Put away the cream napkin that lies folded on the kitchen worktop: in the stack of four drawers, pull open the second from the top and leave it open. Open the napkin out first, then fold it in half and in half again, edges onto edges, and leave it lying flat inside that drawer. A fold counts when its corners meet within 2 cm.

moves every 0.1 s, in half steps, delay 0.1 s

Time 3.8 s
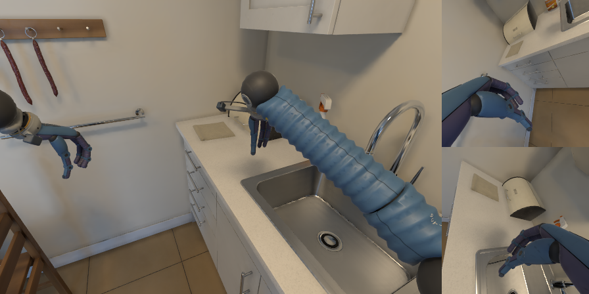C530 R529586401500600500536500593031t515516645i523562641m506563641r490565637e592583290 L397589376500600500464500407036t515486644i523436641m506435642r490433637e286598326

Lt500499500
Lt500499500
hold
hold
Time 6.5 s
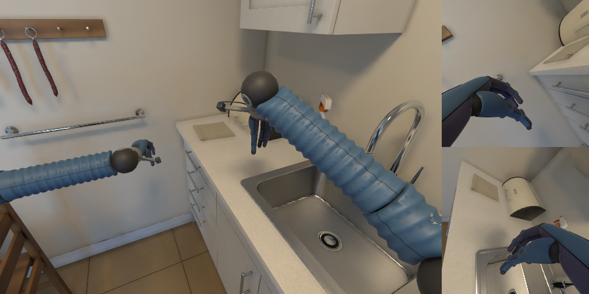C530 R529586401500600500536500593029t515520644i523563642m506564642r490565637e592583290 L426633453509582556518554418035t515484644i523434642m506434642r490433637e311602349

L552572554536516506500e553500533
L553576541535520508500e552500531
L552574531531526509500e552498529
L548574520526530512500e549496525
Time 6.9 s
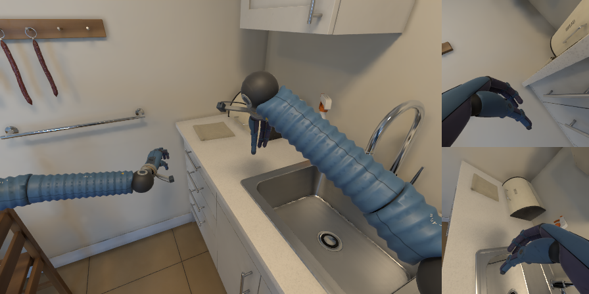C530 R529586401500600500536500593029t515520644i523563642m506564642r490565637e592583290 L437649466514566574506574433035t515484644i523434642m506434642r490433637e322602356

L544574512522530513500e547496524
L540572505518532514500e549496523
L533572500514532517500e544496521
L526564496510530518500e539494518
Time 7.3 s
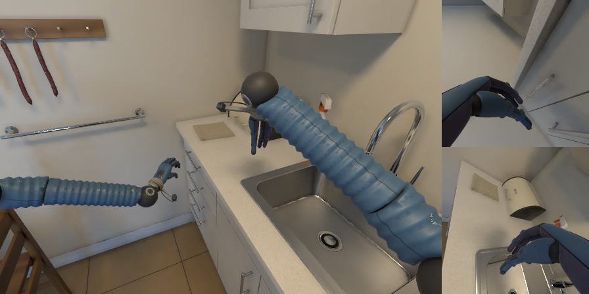C530 R529586401500600500536500593029t515520644i523563642m506564642r490565637e592583290 L447665468525557579483582446035t515484644i523434642m506434642r490433637e331600360

L519566492506528517500e537498516
L513558493504524516500e536494514
L509548494504522516500e534494513
L504540491501518514500e527500510
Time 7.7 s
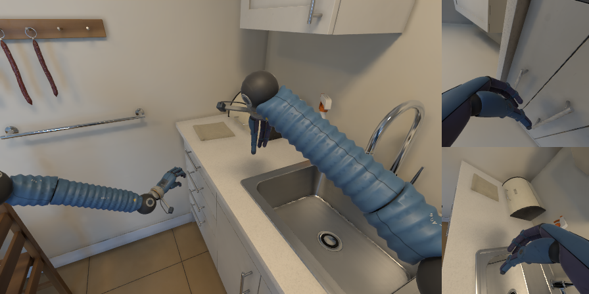C530 R529585401500600500536500593029t515520644i523563642m506564642r490565637e592583290 L451678468533556576463582455035t515484644i523434642m506434642r490433637e337598363

L500536492501514512500e523504509
L501524496500510508500e520502508
L499512496499506506500e516504507
L500502498e511504504
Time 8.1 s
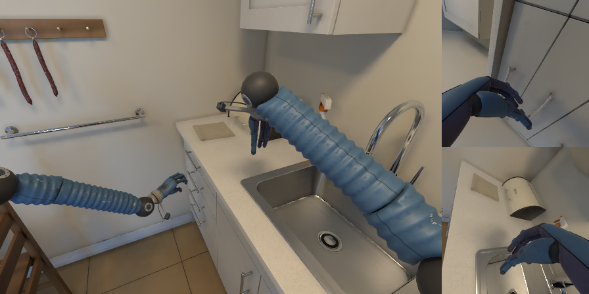C530 R529586401500600500536500593029t515520644i523563642m506564642r490565637e592583290 L451686467536559573453579460035t515484644i523434642m506434642r490433637e341597365

hold
L501496498
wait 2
L510498508t500498500i500501500r500501500e513522503
L522504522500502500500t500493501i500503499m500501500e517542502
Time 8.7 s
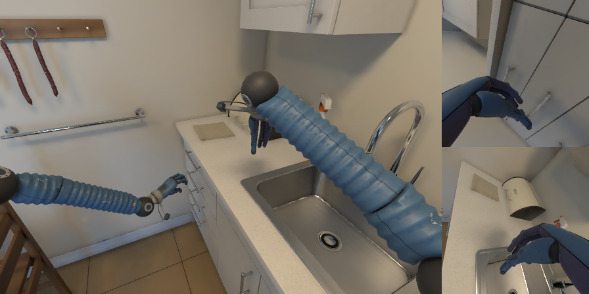C530 R529586401500600500536500593029t515520644i523563642m506564642r490565637e592583290 L451687466535559573452578460035t515484644i523434642m506434642r490433637e341596365

L533510537t500498500i500501500r500501500e528562504
L538516549t500494500i500504499m500502499r500503500e545566510
L538516547t500500499i500502500m500502500e559548513
L531514538t500495500i500503499e556536511
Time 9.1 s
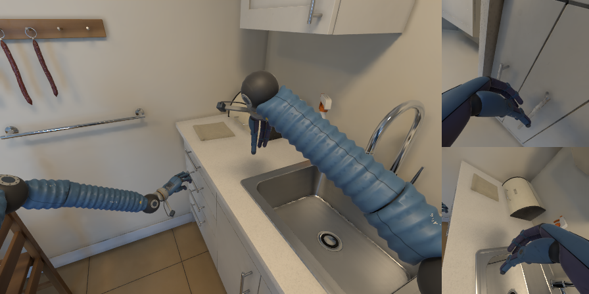C530 R529586401500600500536500593029t515520644i523563642m506564642r490565637e592583290 L457690474536559572452578460029t515479645i523436642m506435642r490434637e346606366

L524510531t500502500i500500501m500502501e545540506
L516516525e535552502
L514516523e535546500
L511512520
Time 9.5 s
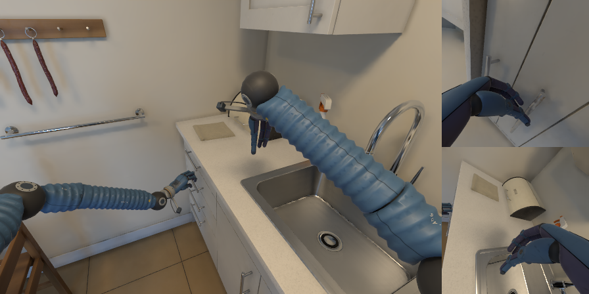C530 R529586401500600500536500593029t515520644i523563642m506564642r490565637e592583290 L462694482536559572452578460026t515478645i523438642m506437642r490436637e353613367

L509506510
hold
hold
L500494498i500502500m500502500r500502500
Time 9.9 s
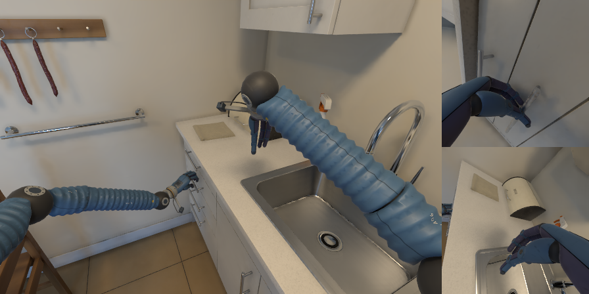C530 R529586401500600500536500593029t515520644i523563642m506564642r490565637e592582290 L464696485536559572452578460027t515480645i523438642m506438642r490436637e357617367

Li500506500m500505500r500505500
Lm500505500
Li500506500m500505500r500505500
Li500506500m500505500r500505500
Li500506500m500505500r500505500
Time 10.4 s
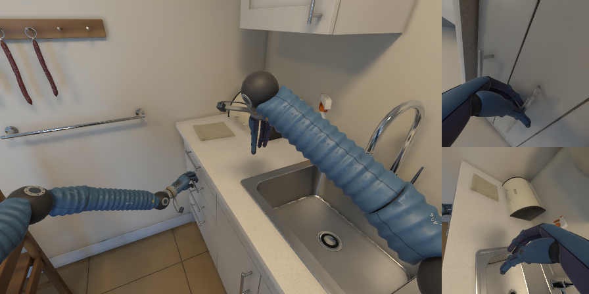C530 R529586401500600500536500593029t515520644i523563642m506564642r490565637e592582290 L464696485536559572452578460021t515480645i523444642m506443642r490442637e357617367

Li500506500m500505500r500505500
Li500506500m500500499r500505500
L501496498i500501499m500502499r500505500
Lt500485500i498506496m500505497r500506500
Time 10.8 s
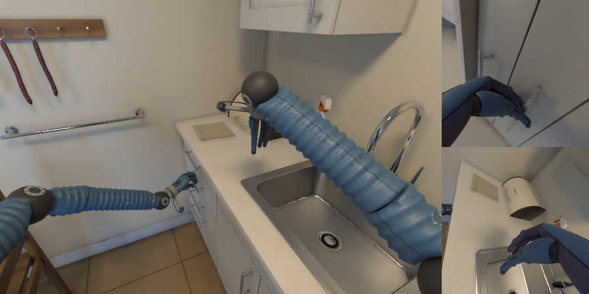C530 R529586401500600500536500593029t515520644i523563642m506564642r490565637e592582290 L464696485536559572452578460016t515480644i523452643m506447643r490448637e357616367

Lt501470499i497512493m500510496
Lt503459496i496517491m500512495r500506497
Lt504462495m499511494r500507496
L500496500500500500500t505464494i496519490m499513493r501508496
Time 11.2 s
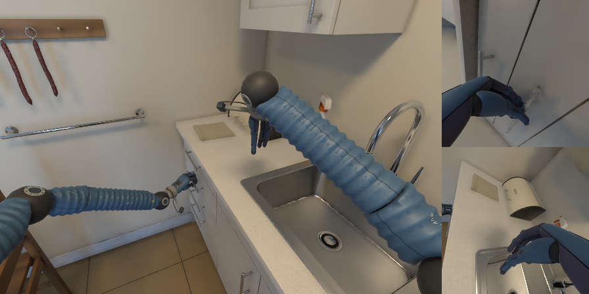C530 R529586401500600500536500593029t515520644i523563642m506564642r490565637e592582290 L464696485536559572452578460009t513474645i522453641m506447642r489450638e357617367

Lm499514493r501508496
hold
Lt506464495m500513494r501506497
L500494500
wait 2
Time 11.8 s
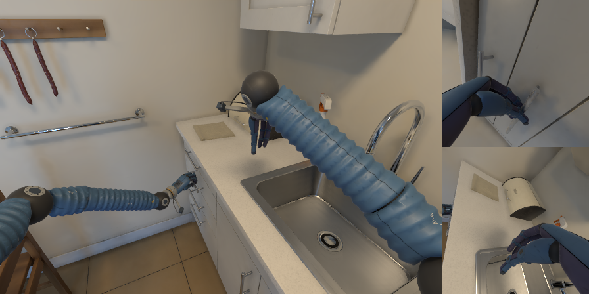C530 R529586401500600500536500593029t515520644i523563642m506564642r490565637e592582290 L464696485536558573451578461009t512474645i520452642m507448642r490451637e357617367

Le520496506
Lt507464495r500505498e531478511
Le543466517
Le547462516
